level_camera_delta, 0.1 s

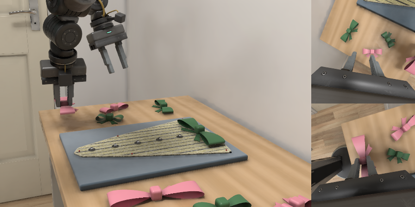R -248 286 951, -12 94 31, 94 0 35, 21. L -115 221 1108, 34 93 -13, -78 20 -60, 40. Camera 1114, 0 29 96, 100 -1 0

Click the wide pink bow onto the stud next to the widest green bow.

R505498499500508500492 L500500500
